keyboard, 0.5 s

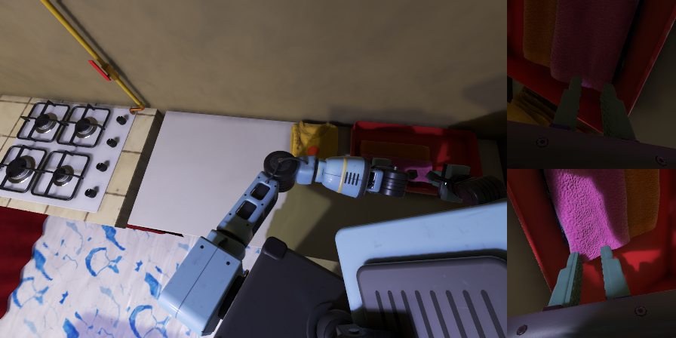R 545 832 260, 7 87 48, 13 -49 86, 22. L 330 831 292, 8 87 48, -13 49 -86, 22. Base. Camera 898, -10 93 35, 99 11 0

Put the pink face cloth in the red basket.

R> r35 s8 k4 L> a1 r35 s8 k4 j1
